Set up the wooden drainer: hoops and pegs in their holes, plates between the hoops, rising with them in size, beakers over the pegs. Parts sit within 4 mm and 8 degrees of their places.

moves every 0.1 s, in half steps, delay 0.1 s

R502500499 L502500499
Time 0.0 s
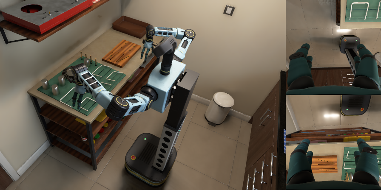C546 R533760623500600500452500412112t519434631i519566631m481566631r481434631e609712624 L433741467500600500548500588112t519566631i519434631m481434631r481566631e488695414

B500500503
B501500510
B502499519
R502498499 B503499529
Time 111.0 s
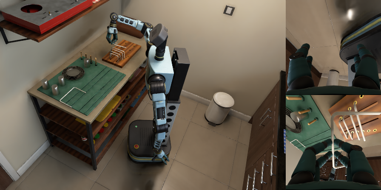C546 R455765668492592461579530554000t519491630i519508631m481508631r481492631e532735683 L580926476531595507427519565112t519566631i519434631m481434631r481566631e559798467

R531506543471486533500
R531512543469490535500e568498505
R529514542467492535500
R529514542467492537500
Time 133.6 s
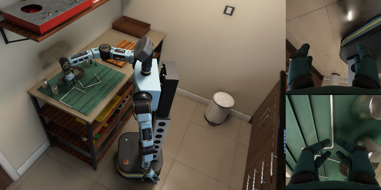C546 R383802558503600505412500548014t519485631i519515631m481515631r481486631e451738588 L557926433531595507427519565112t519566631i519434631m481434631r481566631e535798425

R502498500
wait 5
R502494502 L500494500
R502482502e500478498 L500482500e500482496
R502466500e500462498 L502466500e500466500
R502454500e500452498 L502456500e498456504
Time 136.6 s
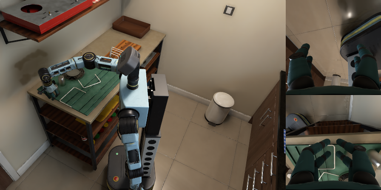C546 R361794511503600505412500547014t519485631i519515631m481515631r481486631e427730541 L536918389531595507426519564112t519566631i519434631m481434631r481566631e514790378

B508514500
hold
hold
hold
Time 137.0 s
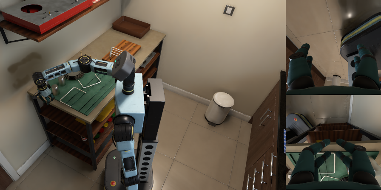C546 R358794507502600505412500547014t519485631i519515631m481515631r481486631e425730538 L533918384531595507426519564112t519566631i519434631m481434631r481566631e512790374

hold
hold
hold
hold
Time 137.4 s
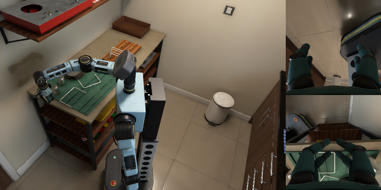C546 R358794506503600505412500547014t519485631i519515631m481515631r481486631e425730537 L533918384531595507426519564112t519566631i519434631m481434631r481566631e512790374

hold
hold
hold
hold
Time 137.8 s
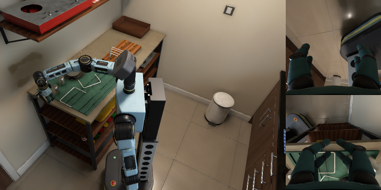C546 R358794506503600505412500547014t519485631i519515631m481515631r481486631e425730537 L533918384531595507426519564112t519566631i519434631m481434631r481566631e512790374

R504498506502512500500
R508496514504524498500
R510496520506536498500
R512496522508544498500
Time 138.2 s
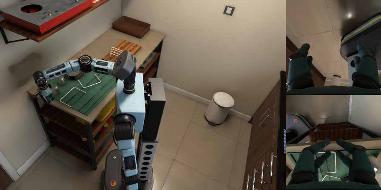C546 R359793508504600506417500556014t519485631i519515631m481515631r481486631e425730538 L533918384531595507426519564112t519566631i519434631m481434631r481566631e512790374

R514496524508548498500
R514496526508550498500
R514496526508550498500
R512496526508550496500
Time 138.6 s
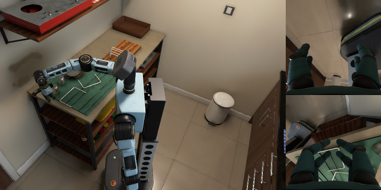C546 R361793511507599509434498575014t519485631i519515631m481515631r481486631e426729540 L533918384531595507426519564112t519566631i519434631m481434631r481566631e512790374

R512496524508548496500
R512496524510548496500
R514496526510548498500
R514496526510550498500
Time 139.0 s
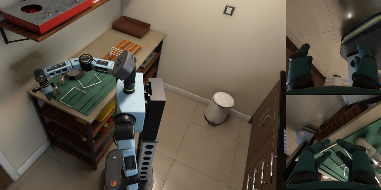C546 R363793516512599511460495592014t519485631i519515631m481515631r481486631e426729540 L533918384531595507426519564112t519566631i519434631m481434631r481566631e512790374

R514496526508550498500
R512496526508550496500
R512494526508548496500
R514496524508548496500
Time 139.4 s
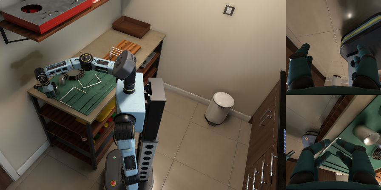C546 R364792519517598512484491598014t519485631i519515631m481515631r481486631e426729541 L533918384531595507426519564112t519566631i519434631m481434631r481566631e512790374

R514496524508548498500
R514496526510550498500
R514496526510550498500
R512496526508550498500
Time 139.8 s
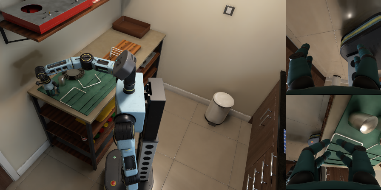C546 R367791523521597511512486598014t519485631i519515631m481515631r481486631e427729543 L533918384531595507426519564112t519566631i519434631m481434631r481566631e512790374

R512496526508548496500
R512496526508548496500
R514494526508548496500
R514494524508550498500
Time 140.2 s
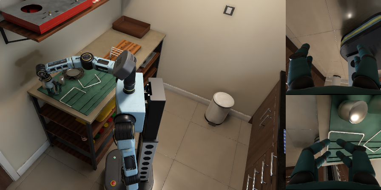C546 R368791527526596509539481590014t519485631i519515631m481515631r481486631e427729545 L533918384531595507426519564112t519566631i519434631m481434631r481566631e512790374

R514494526510550498500
R514496526510550498500
R514496526508548496500
R512496526508548496500
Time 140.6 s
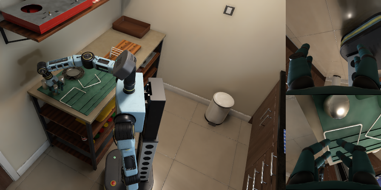C546 R370790532530595506562476574014t519485631i519515631m481515631r481486631e428729548 L533918384531595507426519564112t519566631i519434631m481434631r481566631e512790374

R512496526508548496500
R514496524508550498500
R514496524508550498500
R514496526508550498500
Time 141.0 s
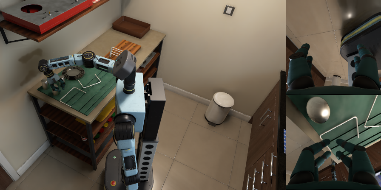C546 R372790536532595501580472553014t519485631i519515631m481515631r481486631e430729551 L533918384531595507426519564112t519566631i519434631m481434631r481566631e512790374

R514496526510548496500
R514496526510548496500
R514494526508550498500
R514494526508550498500
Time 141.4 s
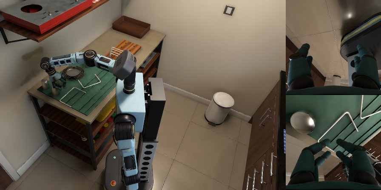C546 R375789540534594496592468523014t519485631i519515631m481515631r481486631e431729555 L533918384531595507426519564112t519566631i519434631m481434631r481566631e512790374

R514494526508550498500
R514496524508548496500e512492520
R514496524508548496500
R514496524508548496500
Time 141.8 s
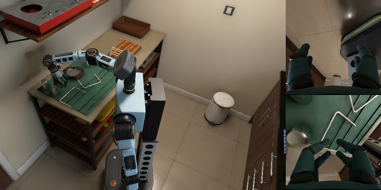C546 R376789544533594491594466499014t519485631i519515631m481515631r481486631e434728559 L533918384531595507426519564112t519566631i519434631m481434631r481566631e512790375

R514496526508550498500
R514496526508550498500
R514500524508546498500
R512510522508540498500
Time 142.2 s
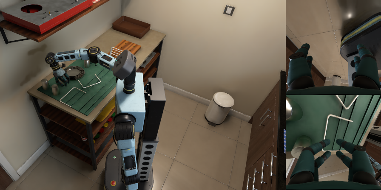C546 R379788548531594486588466468014t519485631i519515631m481515631r481486631e437728564 L533918384531595507426519564112t519566631i519434631m481434631r481566631e512790375

R508530514506528498500
R506550508
R504556502
R502548500500502500500
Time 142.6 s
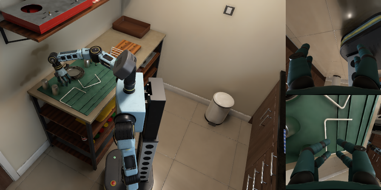C546 R380794550531594484583466456014t519485631i519515631m481515631r481486631e438730565 L533918384531595507426519564112t519566631i519434631m481434631r481566631e512790375

R502530500
hold
R502504500
hold
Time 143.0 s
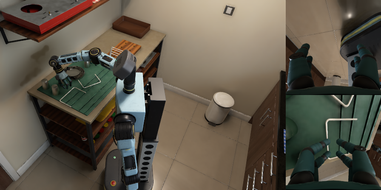C546 R380799550531594484583465456014t519485631i519515631m481515631r481486631e438732564 L533918384531595507426519564112t519566631i519434631m481434631r481566631e512790375

hold
hold
hold
hold
R502498498
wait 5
R508500510508500510500
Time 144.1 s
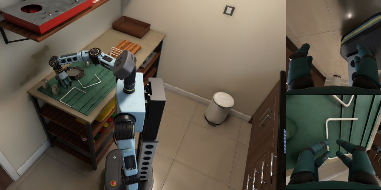C546 R379799550530594484583466456014t519485631i519515631m481515631r481486631e438732564 L533918384531595507426519564112t519566631i519434631m481434631r481566631e512790375

R516504518516500522500
R522504526522500532500
R526508528524498536500
R524514528522498534500
